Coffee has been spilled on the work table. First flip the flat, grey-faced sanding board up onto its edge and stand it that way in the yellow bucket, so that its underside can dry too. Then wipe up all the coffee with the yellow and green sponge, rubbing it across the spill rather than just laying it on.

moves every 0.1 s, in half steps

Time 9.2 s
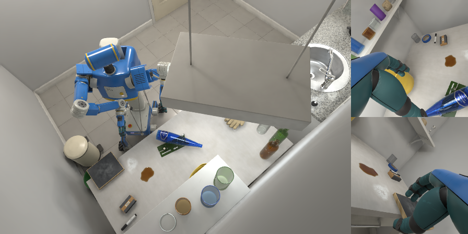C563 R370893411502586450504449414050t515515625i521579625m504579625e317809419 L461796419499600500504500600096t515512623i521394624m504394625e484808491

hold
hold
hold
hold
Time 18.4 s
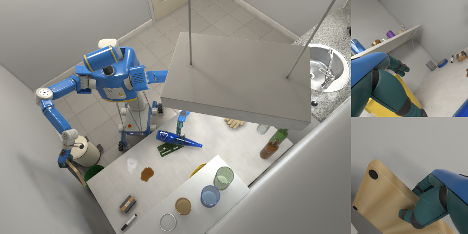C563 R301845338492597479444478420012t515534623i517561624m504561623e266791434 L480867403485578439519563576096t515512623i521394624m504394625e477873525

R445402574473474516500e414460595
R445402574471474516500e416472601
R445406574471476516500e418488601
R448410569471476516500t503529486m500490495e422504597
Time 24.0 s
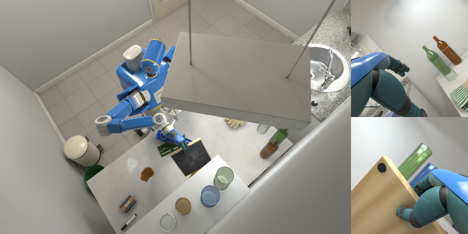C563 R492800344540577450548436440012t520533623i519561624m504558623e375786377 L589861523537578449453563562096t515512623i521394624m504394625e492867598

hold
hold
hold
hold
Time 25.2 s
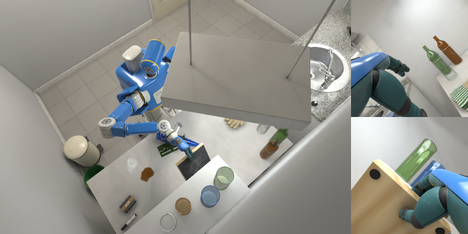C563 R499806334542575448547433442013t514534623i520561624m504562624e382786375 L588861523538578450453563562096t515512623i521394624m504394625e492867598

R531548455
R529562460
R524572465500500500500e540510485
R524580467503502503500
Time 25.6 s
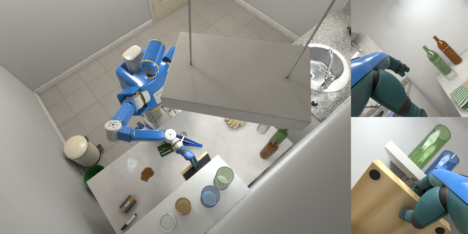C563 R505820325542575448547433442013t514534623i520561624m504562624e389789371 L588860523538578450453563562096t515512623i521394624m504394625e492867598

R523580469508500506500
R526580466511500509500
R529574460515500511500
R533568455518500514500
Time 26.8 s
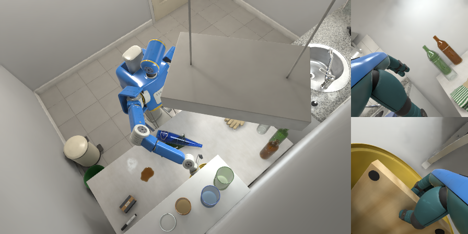C563 R522862305517596478560472425013t514533623i520560624m503561623e424798368 L588861523538578450453563562096t515512623i521394624m504394625e492867598

R504538491508500506500t505531486i500478490m501491497
R502530495507500505500
R500524496505500502500
R501516498504500502500i497481491m501490496
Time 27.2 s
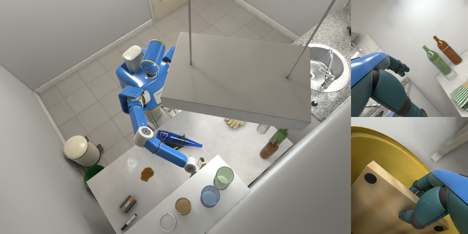C563 R523869303514598483561478424013t514533623i523559624m504562624e429804367 L588861523538578450453563562096t515512623i521394624m504394625e492867598

R499508497502500501500
R498502499
R498498499500500500500i500480490
hold
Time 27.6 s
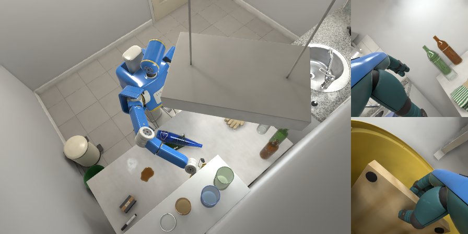C563 R523871303513598483561479424013t515533623i522559624m504561624e430805367 L588861523538578450453563562096t515512623i521394624m504394625e492867598

hold
Rt505532485i493485493m500490495
hold
hold
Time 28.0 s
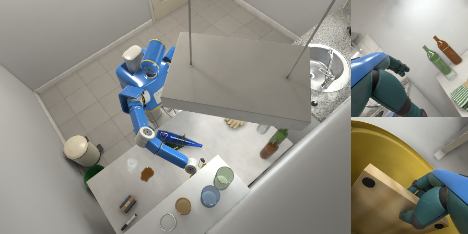C563 R523871303513598484561479424013t513532623i524558623m504562624e430806367 L588861524538578450453563562096t515512623i521394624m504394625e492867598

R500498496503502503500t504517494i498492497m500494498 L498494505499496502500t500496501i500505501m500505500
R507500490506502507500t501500500i502498499m501500500 L500494511497492503500
R512500488507500510500t500498500i503501500m501502500 L501492522494484504500t500496501i500505501m500505500
R509500489507500510500t500496500i503503500m501504500 L506492531493476506500t500494501i500503501m500501500
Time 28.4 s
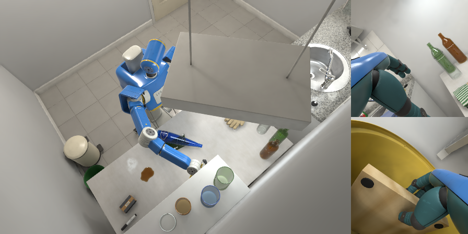C563 R525871301508599487562484423017t513529624i527559623m504564624e434809367 L589860527540577451447563557093t515508624i521400626m504399625e490866599

R505500493t501490500i502511501m500511500 L506490540491468509500t500488502i500507501m500502500
Rt502484501i499520502m500516501 L508488545489464510500t500497501i500502500
Rt502488501i496515502m500511501 L509488550488462512500t500503499i500498499
L510488551488460512500
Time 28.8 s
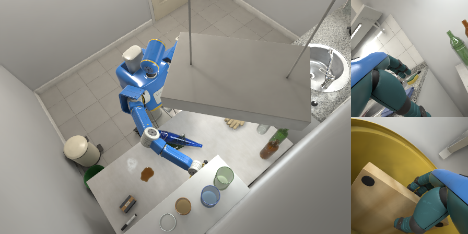C563 R526871301507599488562486423047t515516624i525577625m504578625e437811368 L592859536545577455431562537087t515504625i521402626m504400625e484861602

Ri496502500 L511488549488460512500
R497496501i497501500 L511488549488460512500
R497488501499500497500 L511488549488460512500
R495474502 L511488549488462512500
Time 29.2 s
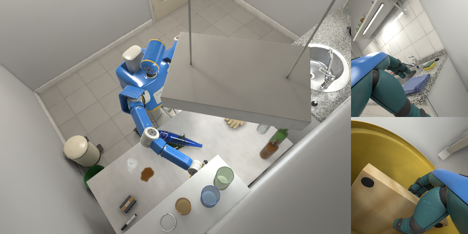C563 R526870301508599488562486423049t515515624i522578626m504579625e437811368 L594857546549578462419557512090t515506624i521401625m504400625e481861603

R494454504496500494500 L510486551488460512500
R490436509494500493500 L510488551488460512500
R481424518491500490500t500501500 L509488548489462510500
R471416531488500488500e440426506 L511488549489462510500
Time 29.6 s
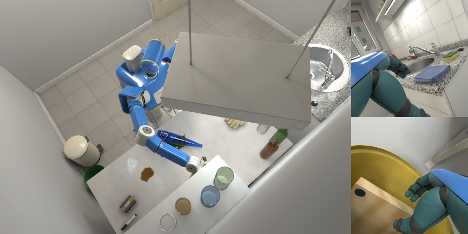C563 R524858303513598483561479423049t515515624i521578626m504579625e431803368 L597855556552579469415550485090t515506624i521401625m504400625e483865601

R459416548484500486500 L511486549488462512500
R448422562484498486500 L511486549488460512500
R442436573489498491500 L511488549488460512500
R437448579493496495500 L511488549490460513500
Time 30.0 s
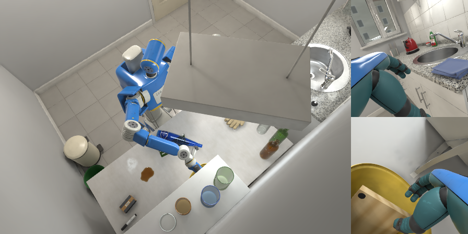C563 R515844315521594474559466427048t515515624i521578626m504579625e414789370 L600854566553581476419540458090t515506624i521401625m504400625e488866599

R437464584501494503500 L511488549490462513500
R434474589508494508500e423474516 L512486547491462511500e534476502
R433482591514492513500e431478518 L512486547489462510500
R432484594517490516500e433484518 L513486550488460512500
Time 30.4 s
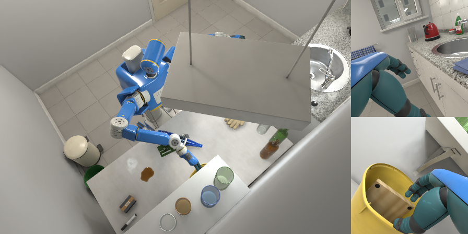C563 R502839333518596479564472429048t515515624i521578626m504579625e398783373 L603852576551584483430530436090t515506624i521401625m504400625e494862599

R433488593519490517500e438492516 L513488550488460512500
R435490593519490517500e443496514 L514488548490462513500
R434488595519490517500 L514488548490462513500
R435488592519490517500 L511486549490462513500
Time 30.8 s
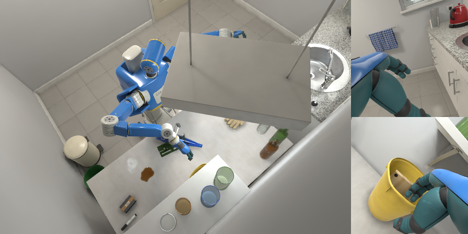C563 R489837352509599491571487431048t515515624i521578626m504579625e385782376 L606850586547587489447518417090t515506624i521401625m504400625e502856598

R439490583517492516500 L511488549488460512500
R450492570513492515500 L513488550488460512500
R463492549510494511500 L514488548491460511500
R475494533508496508500 L514486548491462511500
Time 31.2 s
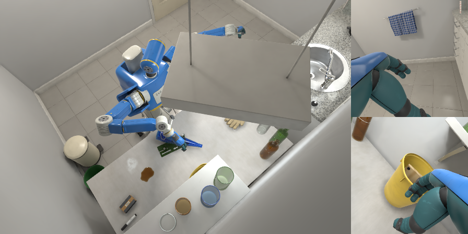C563 R480836365501600499575498433048t515515624i521578626m504579625e377784377 L609849596542591494470508405090t515506624i521401625m504400625e510850596

R486496516 L511488544491466511500
L509488539491470509500
L505492528495478507500
L503492519496486505500e513476495
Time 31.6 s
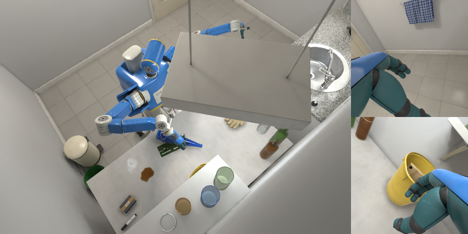C563 R480836366500600500575500434048t515515624i521578626m504579625e377784378 L611848603538593496487501401090t515506624i521401625m504400625e516843594

Re503494503
L498494504500498500500
hold
hold
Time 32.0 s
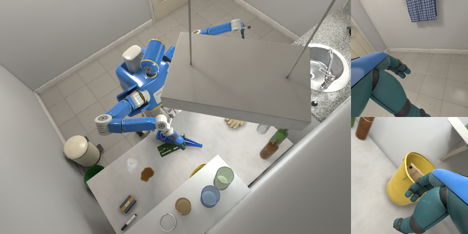C563 R480836366500600500575500434048t515515624i521578626m504579625e377784378 L611847604537593496490500401090t515506624i521401625m504400625e517841594

hold
L496496498
hold
R496500498
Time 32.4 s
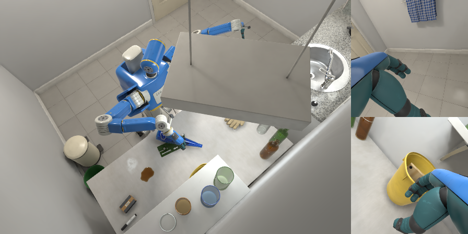C563 R480836366500600500575500434048t515515624i521578626m504579625e377784378 L611847604537593497490500401090t515506624i521401625m504400625e517841594

hold
hold
R496498498
hold
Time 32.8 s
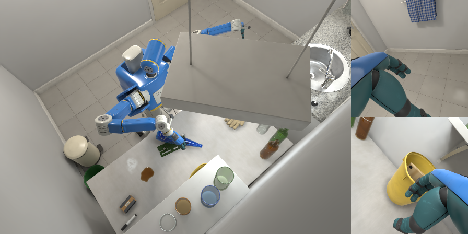C563 R480836366500600500575500434048t515515624i521578626m504579625e377784378 L611847604537593497490500401090t515506624i521401625m504400625e517841594

hold
B499501498
B496506491
B491514481
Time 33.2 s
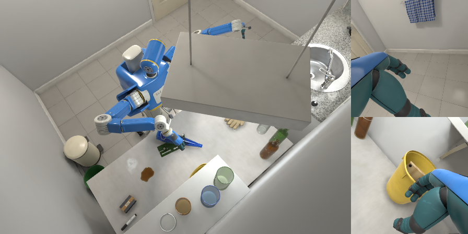C563 R477837366500600500574500433048t515515624i521578626m504579625e376784379 L613847602537593496488501401090t515506624i521401625m504400625e518841594

B486523471
B482530460
B479537451
B475544442
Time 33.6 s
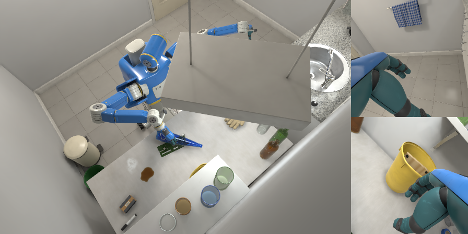C563 R464836376500600500565500424048t515515624i521578626m504579625e366784399 L627847593536593492476501403090t515506624i521401625m504400625e531841596

B472549436
B469554428
B467558423
B466561419
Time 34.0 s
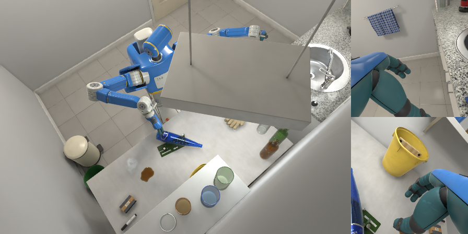C563 R444836395500600500548500412048t515515624i521578626m504579625e354784436 L649847574534593484456501410090t515506624i521401625m504400625e555841597

B465564416
B465565416
B464565415
B465563416
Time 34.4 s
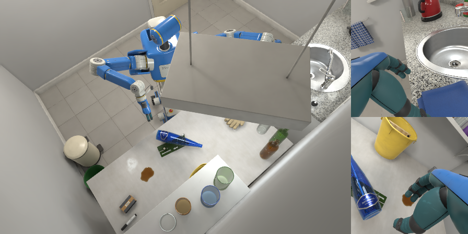C563 R430836419500600500528500404048t515515624i521578626m504579625e350784484 L668847550529593478438501421090t515506624i521401625m504400625e583841592

B467560420
B468558424
B470553430
B472549435
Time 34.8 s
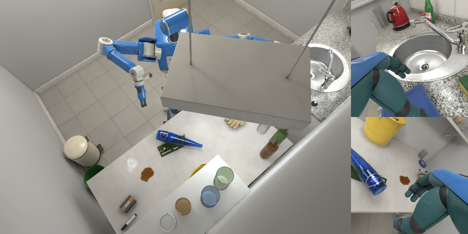C563 R420836449500600500504500400048t515515624i521578626m504579625e356784527 L682847519523593471421500439090t515506624i521401625m504400625e607841581

B476542444
B479536452
B483529461
B487521471
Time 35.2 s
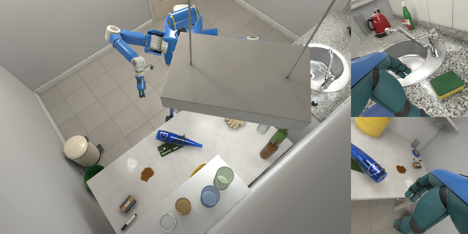C563 R417836465500600500492500400048t515515624i521578626m504579625e365784554 L686848502519593468414500449090t515506624i521401625m504400625e621841571

B492513482
hold
hold
hold
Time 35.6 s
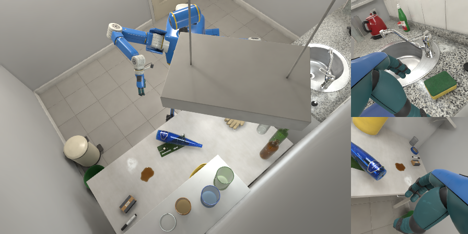C563 R416836468500600500489500401048t515515624i521578626m504579625e367784560 L686847497518593468413500451090t515506624i521401625m504400625e624841569

hold
hold
hold
hold
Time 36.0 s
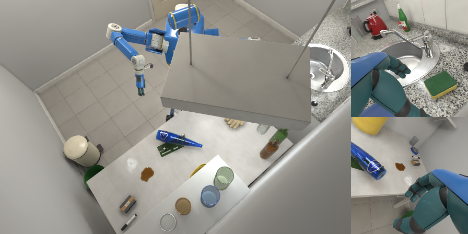C563 R416836469500600500489500401048t515515624i521578626m504579625e367784560 L686847498518593468413500451090t515506624i521401625m504400625e624841569

hold
hold
hold
hold
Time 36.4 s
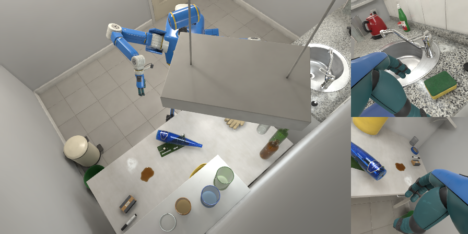C563 R416836468500600500489500401048t515515624i521578626m504579625e367784559 L687847498518593468413500451090t515506624i521401625m504400625e624841569

L509506500
L524520495
L545542487
L564558480500502500500
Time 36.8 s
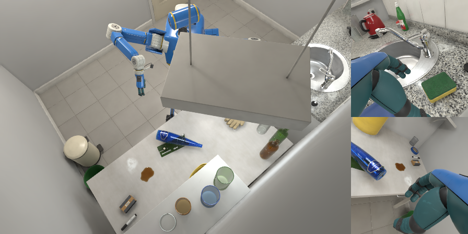C563 R416836468500600500489500401048t515515624i521578626m504579625e367784560 L691852496518593468413500451090t515506624i521401625m504400625e624842567

L574570476
L577574475
L564576474
L548574475
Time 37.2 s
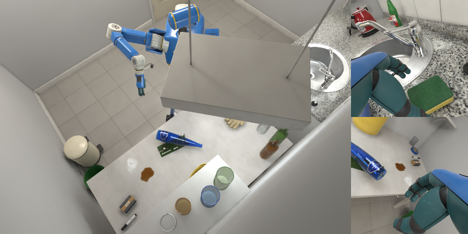C563 R417836468500600500489500401048t515515624i521578626m504579625e367784560 L707869490517593468412500452090t515506624i521401625m504400625e624842558

L529566478
L517554481
L508536488
L503522493
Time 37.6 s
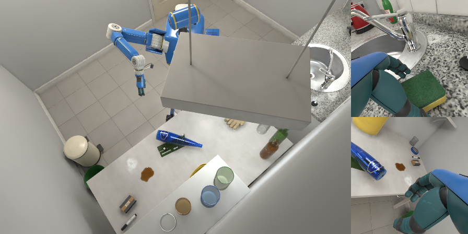C563 R416836468500600500489500401048t515515624i521578626m504579625e367784560 L710879487517593468412500452090t515506624i521401625m504400625e622846551

hold
hold
hold
Lt500493500i500506500m500506500
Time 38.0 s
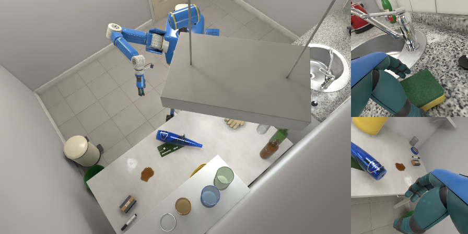C563 R416836468500600500489500401048t515515624i521578626m504579625e367784560 L711880486518593468412500452090t515506624i521401625m504400625e622847551

Lt500487500i500513500m500512500
Lt500487500i500512500m500512500
Lt500488500i500512500m500512500
Lt500488500i500511500m500512500
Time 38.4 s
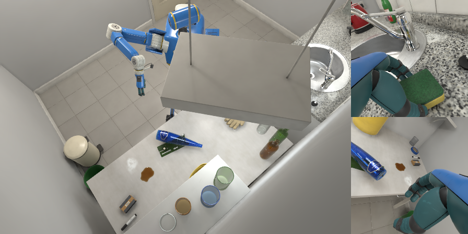C563 R416836468500600500489500401048t515515624i521578626m504579625e367784560 L711880486518593468412500452062t515492624i521415625m504414625e622847551

Lt500495500i500503500m500501500
Lt501480498i500512499m500505499
Lt502465492i499521496m500510497
Lt503460488i499526494m500515497
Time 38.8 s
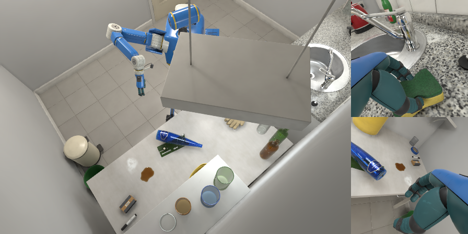C563 R416836468500600500489500401048t515515624i521578626m504579625e367784560 L711880486518593468412500452032t516472623i521429624m504422624e622846551

L497488503t503468489i499523494m500515497
L494476504500502500500t501481494i500515497m500512499
L483462510500506500500t500491498i500510498m500508499e507482529
L464452517500508500500t499497500i501505500m500505500e508486552
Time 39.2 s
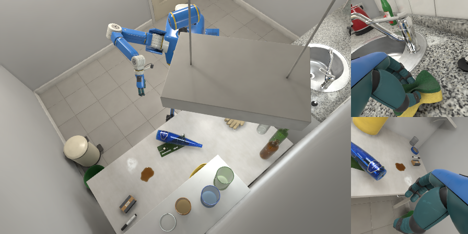C563 R417836468500600500489500401048t515515624i521578626m504579625e367784560 L709876487517593468411500454021t517467622i520434624m504429624e623845553

L435448528500514500500t499498500
L411450537500520500500t499498500i500504500m500504500
L390460536500526500500t499497500i500503500
L378470524499528502500t500496499
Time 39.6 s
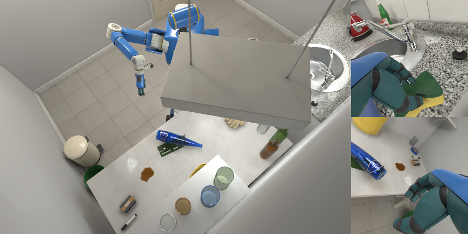C563 R416836469500600500489500401048t515515624i521578626m504579625e367784560 L691867493513593465406501467030t516475625i521432626m504429626e623847570

L370480502499528502500t500495499i500503499e489530559
L370488477499528502500t500495499i500503499m500503499e493518532
L370494453501526503500t500495499e498510505
L369500440501526503500i500502499e501504487
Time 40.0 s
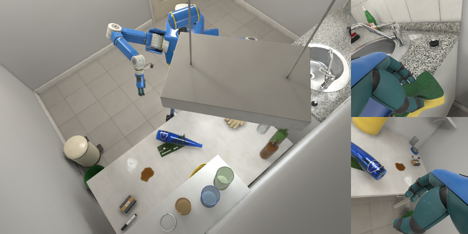C563 R416836469500600500489500401048t515515624i521578626m504579625e367784559 L665865487507593463401501485033t515478625i521431626m504429626e622852578

L370500434501526503500
L372500433499526502500t500494499i500503500
L371498432499526502500i500503500
L370498434499526502500e507478450
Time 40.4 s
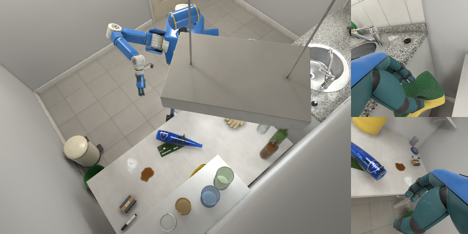C563 R416836468500600500489500401048t515515624i521578626m504579625e367784559 L640866474500593463400501502035t515479625i521430626m504428626e623851572

L372498434499526502500e507468449
L372498434499526502500
L370498434500526500500
L372498434500526500500
